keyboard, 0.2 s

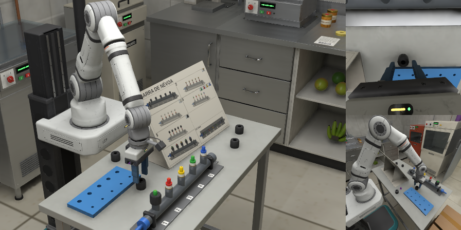R -116 935 1366, 0 100 0, -46 0 -89, 47. Camera 987, 0 46 89, 100 1 0

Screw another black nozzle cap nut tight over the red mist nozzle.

> f11
